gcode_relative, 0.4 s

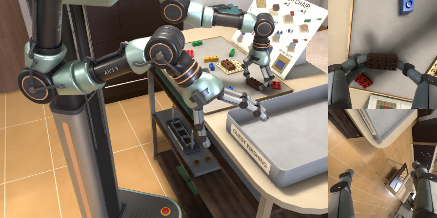R 419 -241 242, 63 -1 -77, 77 9 63, 126, tips 0 -75 146, 12 74 147, -12 74 147. L 472 328 27, 0 0 -100, -77 64 0, 59, tips 0 38 140, 12 -39 141, -12 -39 142. Base. Camera 433 -827 712, -23 78 -59, 97 26 -3

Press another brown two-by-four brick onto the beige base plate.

T2 G91 G1 X-5.9 Y9.7 Z25.8 A0.0 B0.0 C-0.5 S43.8
T2 M100 (thumb) 0.0 -3.0 -3.0
T2 M100 (index) 0.0 -0.6 -1.7
T2 M100 (middle) 0.0 -0.6 -1.7
